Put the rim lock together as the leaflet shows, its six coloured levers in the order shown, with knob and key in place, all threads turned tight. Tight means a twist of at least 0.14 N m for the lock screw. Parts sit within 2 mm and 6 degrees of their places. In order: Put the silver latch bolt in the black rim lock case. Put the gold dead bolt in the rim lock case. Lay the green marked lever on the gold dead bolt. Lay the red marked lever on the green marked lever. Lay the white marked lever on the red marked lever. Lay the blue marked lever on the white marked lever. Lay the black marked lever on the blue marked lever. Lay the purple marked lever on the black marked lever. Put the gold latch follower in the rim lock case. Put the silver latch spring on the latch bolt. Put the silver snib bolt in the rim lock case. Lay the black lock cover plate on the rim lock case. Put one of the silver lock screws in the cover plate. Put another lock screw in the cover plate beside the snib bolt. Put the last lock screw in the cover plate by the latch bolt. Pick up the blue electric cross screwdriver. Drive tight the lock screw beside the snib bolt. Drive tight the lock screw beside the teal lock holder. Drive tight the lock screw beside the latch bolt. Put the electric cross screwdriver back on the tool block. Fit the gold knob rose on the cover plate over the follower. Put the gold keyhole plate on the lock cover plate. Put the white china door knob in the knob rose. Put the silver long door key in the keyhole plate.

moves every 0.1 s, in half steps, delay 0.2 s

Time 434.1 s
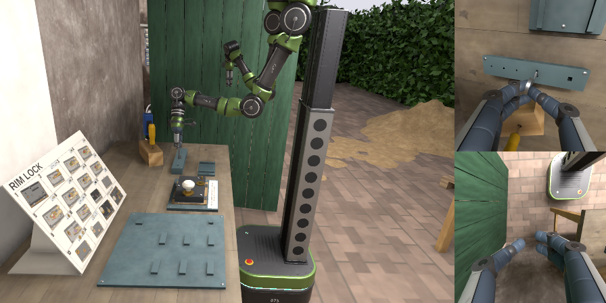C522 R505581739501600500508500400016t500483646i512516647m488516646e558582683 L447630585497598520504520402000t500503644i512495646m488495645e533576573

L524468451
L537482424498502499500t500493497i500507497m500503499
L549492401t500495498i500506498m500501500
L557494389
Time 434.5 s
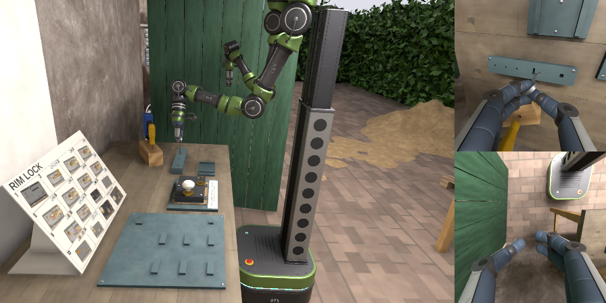C522 R505581739501600500508500400016t500483646i512516647m488516646e558582683 L450624578497598520504520402000t500503644i512495646m488496644e536578571

L560496381498500499500
L561496380497500498500
L560496381
L560496381t500494497i500506497m500502499
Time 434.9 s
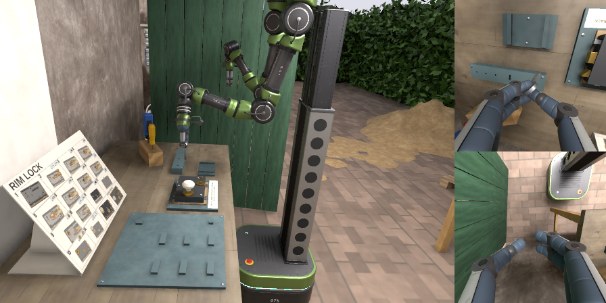C522 R506581739501600500508500400016t500483646i512516647m488516646e558582683 L460624558498598519504519402000t500503644i512495646m488495645e545581566

L560496381497502498500t500493496i500507496m500503498
L561496380t500494497i500506497m500502499
L560496381t500493497i500507497m500503499
L559498383496500500500t500492496i500509496m500504499
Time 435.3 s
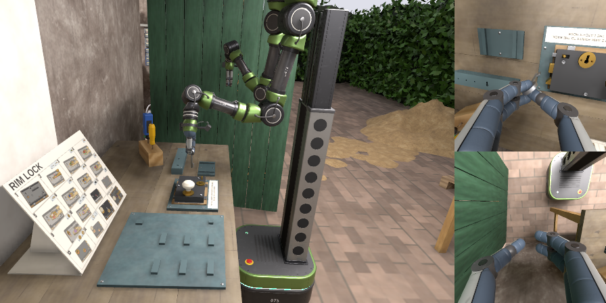C522 R505581739501600500508500400016t500483646i512516647m488516646e558582683 L470623538499598518503518402000t500502644i512495646m488496644e553582563

L552504398m500504498
L544510417
L528512445498500499500
L517514470t500495498i500506498m500501500
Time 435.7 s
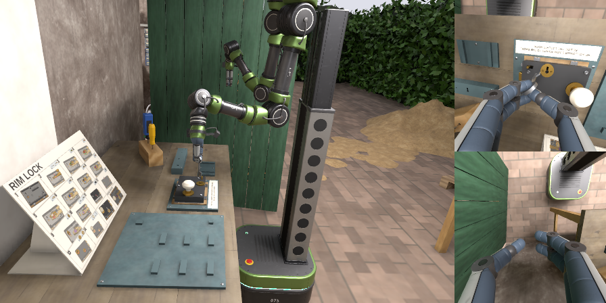C522 R505581738501600500508500400016t500483646i512516647m488516646e558582683 L479624520499599517503517401000t500502644i512495646m488496644e556582562

L508510488t500498499i500504498m500498501
hold
hold
Lt500496498i500505498m500501500
